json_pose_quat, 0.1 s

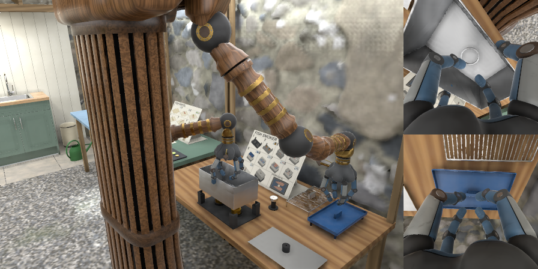R 647 -467 128, -1 1 -100, 66 -75 -1, 39, tips 0 -30 179, 29 0 178, 0 29 178, -29 0 179. L 368 -36 189, -3 0 -100, -100 9 3, 152, tips 0 83 179, 28 0 170, 0 -88 179, -29 0 169. Base. Camera -583 -957 862, 62 72 -32, 75 -66 -4
{"right": {"position": [0.647, -0.467, 0.128], "rotation": [0.004, -0.935, -0.355, 0.002], "gripper": 0.039, "thumb": [0.000, -0.030, 0.179], "index": [0.029, 0.000, 0.178], "middle": [0.000, 0.029, 0.178], "ring": [-0.029, 0.000, 0.179]}, "left": {"position": [0.368, -0.036, 0.189], "rotation": [0.010, 0.676, -0.737, -0.011], "gripper": 0.152, "thumb": [0.000, 0.083, 0.179], "index": [0.028, 0.000, 0.170], "middle": [0.000, -0.088, 0.179], "ring": [-0.029, 0.000, 0.169]}, "base": [0.000, 0.000, 0.000]}

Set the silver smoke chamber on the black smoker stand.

{"right": {"position": [0.655, -0.475, 0.128], "rotation": [0.001, -0.942, -0.336, 0.000], "gripper": 0.040, "index": [0.030, 0.000, 0.179], "middle": [0.000, 0.029, 0.179], "ring": [-0.030, 0.000, 0.179]}, "left": {"position": [0.366, -0.037, 0.187], "rotation": [0.013, 0.674, -0.739, -0.013], "gripper": 0.137, "thumb": [0.000, 0.038, 0.171], "middle": [0.000, -0.022, 0.164]}}
